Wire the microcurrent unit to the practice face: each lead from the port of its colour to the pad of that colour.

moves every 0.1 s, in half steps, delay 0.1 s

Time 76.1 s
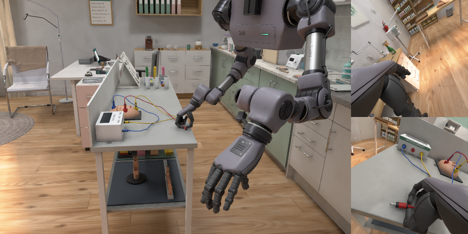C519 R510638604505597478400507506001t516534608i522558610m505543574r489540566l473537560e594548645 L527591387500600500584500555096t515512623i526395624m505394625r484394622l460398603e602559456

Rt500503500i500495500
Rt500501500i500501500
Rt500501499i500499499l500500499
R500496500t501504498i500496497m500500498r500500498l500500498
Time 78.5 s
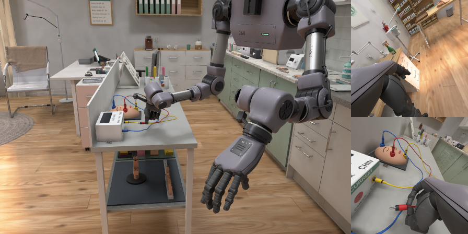C519 R458626588477597494516510598000t514538608i521552610m505544563r488542556l472540551e544574596 L527591387500600500584500555096t515512623i526395624m505394625r484394622l460398603e602559456

R464516492500526500500
R480514496500512500500
R492506498500504500500
R498502500
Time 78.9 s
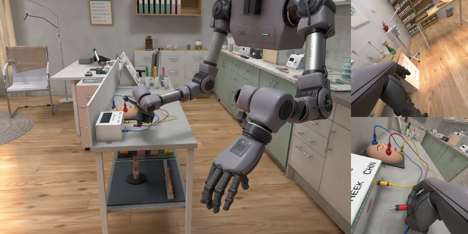C519 R452629587477597498533510594000t514538608i521552610m505544563r488542556l472540551e531571590 L527591387500600500584500555096t515512623i526395624m505394625r484394622l460398603e602559456

R500500500
hold
R492502500
R476506504
R462506504
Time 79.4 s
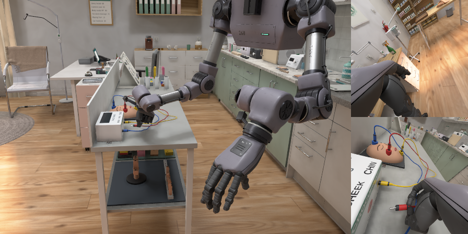C519 R451629587477597498533510594000t514538608i521552610m505544563r488542556l472540551e530571590 L527591387500600500584500555096t515512623i526395624m505394625r484394622l460398603e602559456

R458504502
R466502498
R478500498
R488500498
